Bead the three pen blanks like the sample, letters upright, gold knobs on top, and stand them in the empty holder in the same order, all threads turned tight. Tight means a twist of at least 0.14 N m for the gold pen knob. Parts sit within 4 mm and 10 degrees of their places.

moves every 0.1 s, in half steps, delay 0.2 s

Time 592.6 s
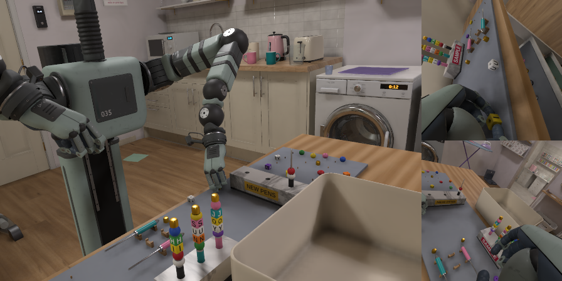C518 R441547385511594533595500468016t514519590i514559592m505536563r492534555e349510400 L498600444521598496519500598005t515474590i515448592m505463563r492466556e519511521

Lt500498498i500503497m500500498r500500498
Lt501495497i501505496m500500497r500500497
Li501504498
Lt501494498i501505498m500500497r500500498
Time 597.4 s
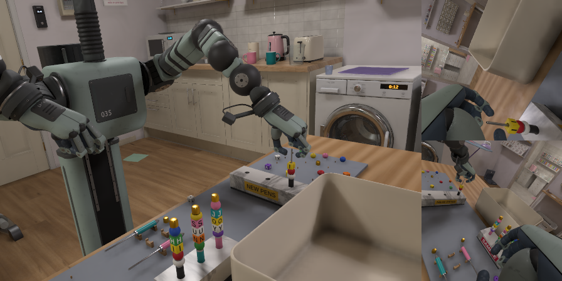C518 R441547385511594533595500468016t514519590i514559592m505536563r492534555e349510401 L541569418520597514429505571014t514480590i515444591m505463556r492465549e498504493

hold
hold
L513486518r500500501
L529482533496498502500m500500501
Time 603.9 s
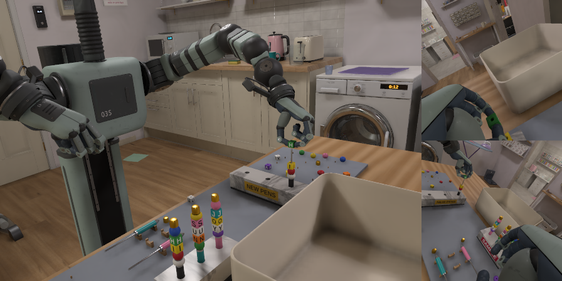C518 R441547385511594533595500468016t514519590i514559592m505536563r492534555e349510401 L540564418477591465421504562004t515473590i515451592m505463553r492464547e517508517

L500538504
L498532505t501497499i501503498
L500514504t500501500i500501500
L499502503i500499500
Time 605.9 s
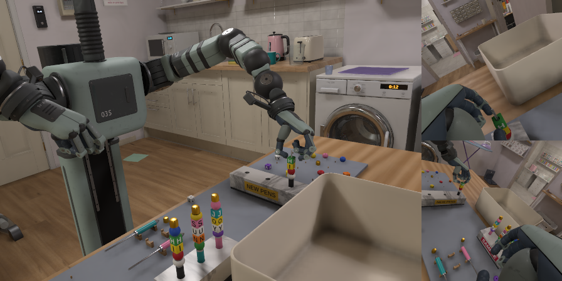C518 R441547385511594533595500468016t514519590i514559592m505536563r492534555e349510401 L542571420477591465421504561014t514480590i514442592m505463562r492466555e518511518

L580538592501480502500
L582540596501478502500
L582542596501478502500
L582540596501480502500e511532550
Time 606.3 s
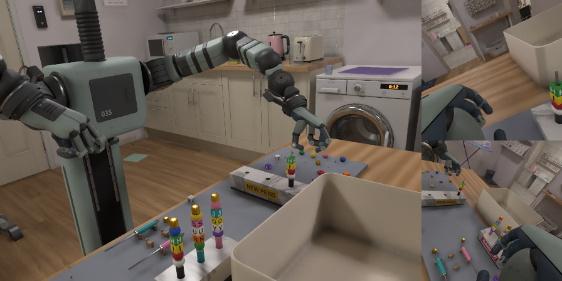C518 R441547385511594533595500468016t514519590i514559592m505536563r492534555e349510401 L557576438481591462414503551016t514480590i514441592m505463562r492466555e522513531

L582540596501480502500e509536547
L583540593501478502500
L579540591501478502500
L575538586500480500500
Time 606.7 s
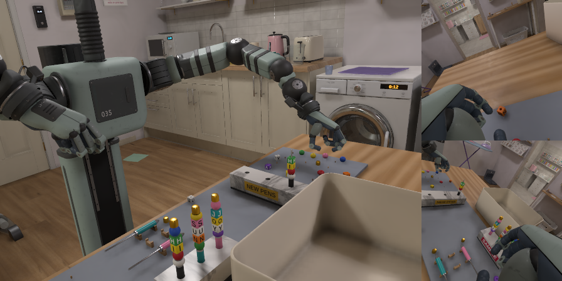C518 R441547385511594533595500468016t514519590i514559592m505536563r492534555e349510401 L575585458485590460407501537016t514480590i514441592m505463562r492466555e524519543

L557528568500486500500
L539518548502490499500
L518506523500494500500
hold
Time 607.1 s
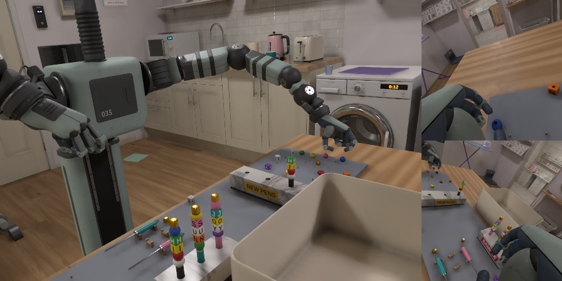C518 R441547385511594533595500468016t514519590i514559592m505536563r492534555e349510400 L590592474489590459403500525016t514480590i514441592m505463562r492466555e525524549

hold
hold
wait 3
L497498499
hold
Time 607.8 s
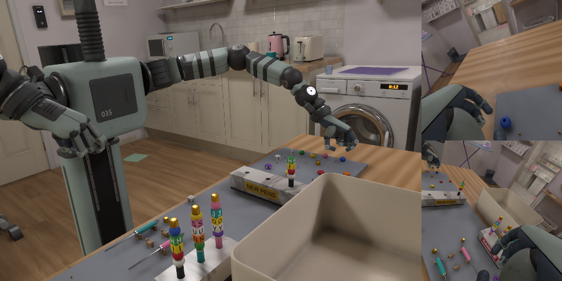C518 R441547385511594533595500468016t514519590i514559592m505536563r492534555e349510401 L591593476490590459403500523016t514480590i514441592m505463562r492466555e525525549

hold
hold
L502514490
L507530481
L505534482
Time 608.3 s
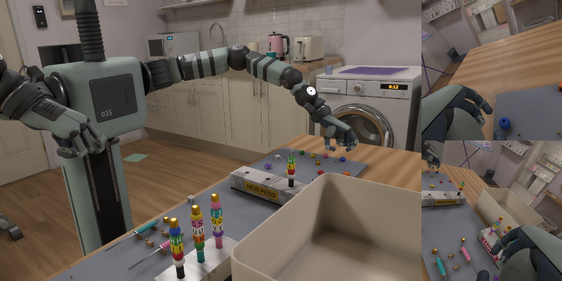C518 R441547385511594533595500468016t514519590i514559592m505536563r492534555e349510401 L591593476490590459403500523016t514480590i514441592m505463562r492466555e525525549

L501526493
L498514501
hold
hold
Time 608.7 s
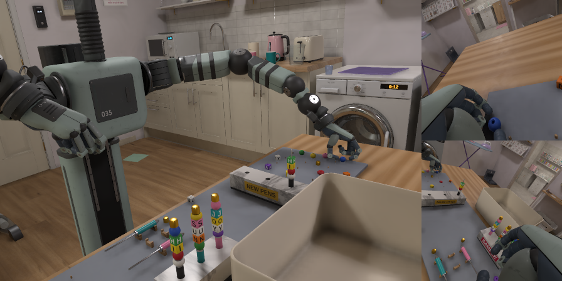C518 R441547385511594533595500468016t514519590i514559592m505536563r492534555e349510400 L592599472490591459403500523016t514480590i514441592m505463562r492466555e525529544

Lt500498500i500502500
Lt500495500i500505500
hold
Li501505500
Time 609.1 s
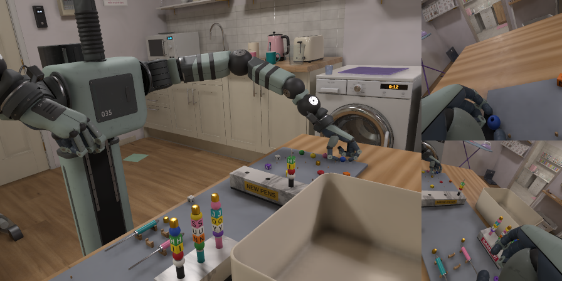C518 R441547385511594533595500468016t514519590i514559592m505536563r492534555e349510401 L592600472490590458403500523015t514480590i514441592m505463562r492466555e525529544

Li501505500
Li501505500
Lt500498500i500505500
Lt500499500i500503500
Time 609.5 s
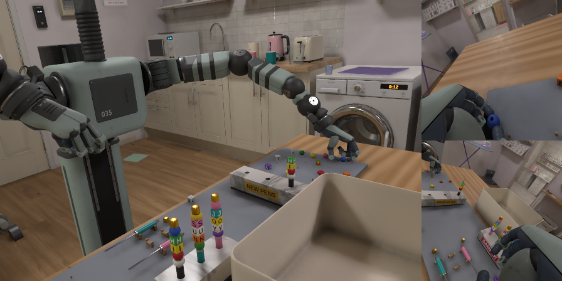C518 R441547385511594533595500468016t514519590i514559592m505536563r492534555e349510401 L592600472490590459403500523008t514475590i515447592m505463562r492466555e525529544

Li500502499
Lt501498499i501503498m500500497r500500498
hold
Lt501496498i501504498r500500497
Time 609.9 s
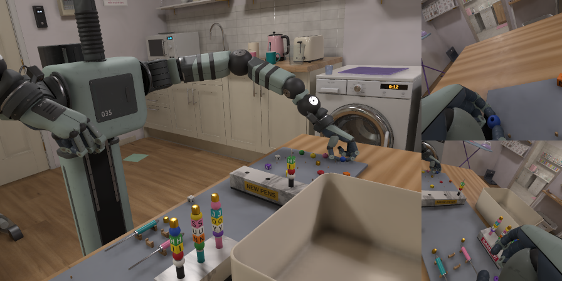C518 R441547385511594533595500468016t514519590i514559592m505536563r492534555e349510401 L592600472490590459403500523006t514475590i515449592m505463562r492466555e525529544

Li500504499m500500497
Lr500500498
Lm500500497r500500498
Lm500500497r500500498
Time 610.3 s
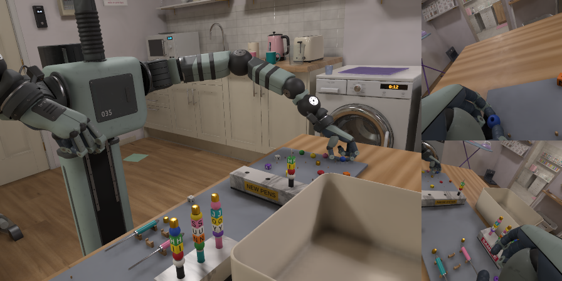C518 R441547385511594533595500468016t514519590i514559592m505536563r492534555e349510401 L592600472490590459403500523005t515474590i515450591m505463559r492466553e525529544

L498490501
L497476499r500499498
L489458492
L477446480501500502500
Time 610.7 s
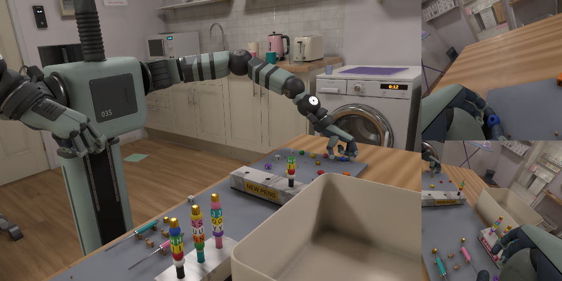C518 R441547385511594533595500468016t514519590i514559592m505536563r492534555e349510401 L592599472490590459403500523005t515474590i515450592m506463555r492466550e525529544

L450444455
L428448433502500504500
L415450421503500505500e493468463
L414452419503500505500e493472452
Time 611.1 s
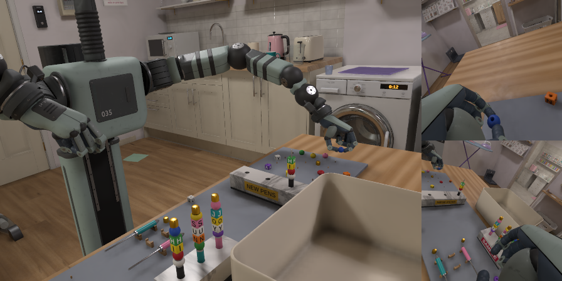C518 R441547385511594533595500468016t514519590i514559592m505536563r492534555e349510401 L587590467489590459403499523005t515474590i515450592m506463555r492465549e525522544

L413452422503500505500e489470445
L413452422503500505500e486470438
L415450421502500504500
L413452422502500504500
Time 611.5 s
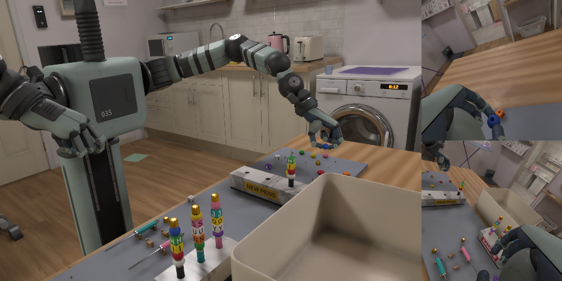C518 R441547385511594533595500468016t514519590i514559592m505536563r492534555e349510401 L569580450486591460403495523005t515474590i515450592m506463555r492465549e523515535

L416452423503500505500
L421454427
L437464444502500504500
L455476462
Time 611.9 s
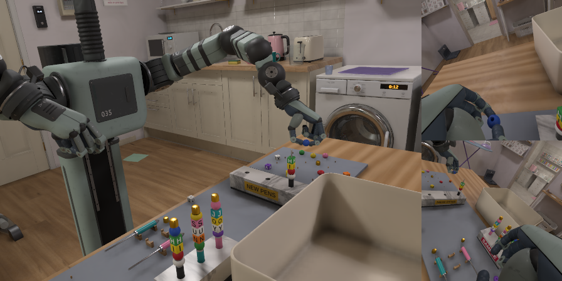C518 R441547385511594533595500468016t514519590i514559592m505536563r492534555e349510401 L551569433483591461403492523005t515474590i515450592m506463555r492465549e518508521

L478488482499500503500
hold
hold
hold
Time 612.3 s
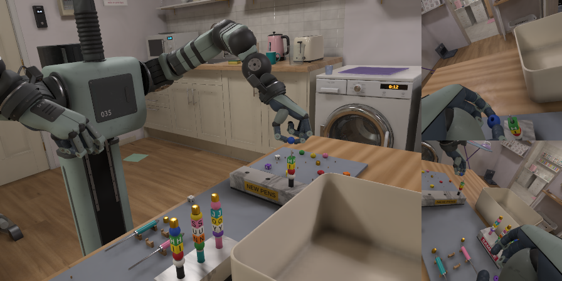C518 R441547385511594533595500468016t514519590i514559592m505536563r492534555e349510401 L541564423481591462403489523005t515474590i515450592m506463555r492465549e513505512

L499498503t499497499i501504498m500499499r500499499
hold
L500498504
hold
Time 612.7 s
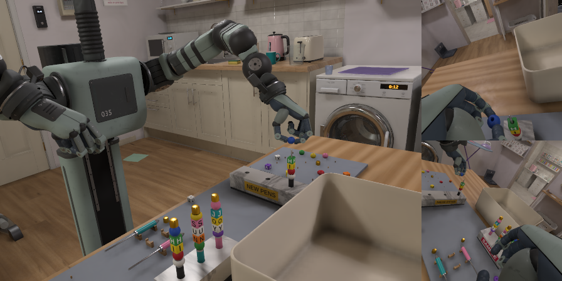C518 R441547385511594533595500468016t514519590i514559592m505536563r492534555e349510401 L541564423481590462403489523005t515474590i515450592m506463555r492465549e513505512

hold
hold
L497498488501500502500
L494500474
